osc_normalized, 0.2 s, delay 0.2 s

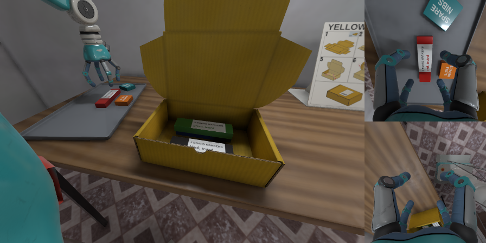R 407 -198 924, 0 -1 -100, -72 70 0, 79, tips 0 -46 123, 46 0 123, 0 46 123, -46 0 123. L 338 615 858, -1 0 -100, 100 -7 -1, 79, tips 0 46 123, 46 0 123, 0 -46 123, -46 0 123. Base. Head 40 36. Camera 144 56 1021, 62 52 -58, 64 -77 0

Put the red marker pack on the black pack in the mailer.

[0.000, 0.000, 0.000, 0.000, 0.000, 0.000, -0.26, 0.000, 0.000, 0.000, 0.000, 0.000, 0.000, 0.000, 0.000, 0.000, 0.000, 0.000, 0.000, -0.035, -0.027, -0.107, 0.000, 0.000, 0.000, -0.26, 0.000, 0.000, 0.000, 0.000, 0.000, 0.000, 0.000, 0.000, 0.000, 0.000, 0.000, 0.000, 0.000, 0.000, 0.000, 0.000, 0.000]
